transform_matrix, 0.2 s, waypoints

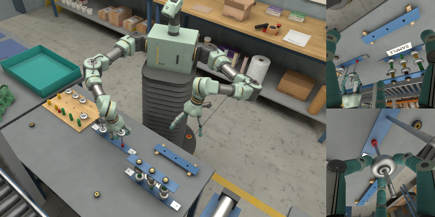R 556 -146 116, -23 9 -97, -89 37 25, 44, tips 0 -25 145, 27 18 146, -27 18 147. L 504 184 232, 13 -17 -98, 39 91 -11, 142, tips 0 82 147, 71 -41 147, -71 -41 147. Base. Camera 1323 220 1136, -70 -13 -70, -24 97 5
right matrix: -0.386 -0.893 -0.233 0.556 -0.923 0.374 0.095 -0.146 0.003 0.252 -0.968 0.116; gripper: 0.044; thumb: 0.000 -0.025 0.145; index: 0.027 0.018 0.146; middle: -0.027 0.018 0.147
left matrix: -0.911 0.392 0.126 0.504 0.370 0.914 -0.169 0.184 -0.182 -0.107 -0.978 0.232; gripper: 0.142; thumb: 0.000 0.082 0.147; index: 0.071 -0.041 0.147; middle: -0.071 -0.041 0.147
base: 0.000 0.000 0.000

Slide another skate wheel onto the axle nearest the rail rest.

right matrix: -0.386 -0.853 -0.352 0.561 -0.923 0.356 0.149 -0.149 -0.002 0.382 -0.924 0.072; gripper: 0.029; thumb: 0.000 -0.022 0.144; index: 0.015 0.011 0.142; middle: -0.016 0.011 0.142
left matrix: -0.911 0.392 0.125 0.505 0.370 0.914 -0.169 0.184 -0.181 -0.108 -0.978 0.232
